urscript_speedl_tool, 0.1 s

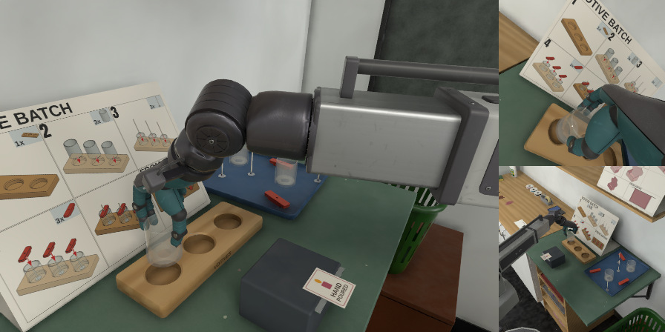R -121 316 422, 0 100 1, -78 0 63, 49, tips 15 14 122, 24 78 123, 6 79 123, -8 28 65, -17 31 56. Camera 426, 2 43 90, 100 -5 0

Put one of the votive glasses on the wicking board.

speedl(in_tool([0.008, 0.014, 0.052, 0.00, 0.00, 0.00]), a=5)
rq_move(160)
set_thumb([0.000, 0.000, 0.000])
set_index([0.000, 0.000, 0.000])
set_middle([0.000, 0.000, 0.000])
set_ring([0.000, 0.000, 0.000])
set_little([0.000, 0.000, 0.000])
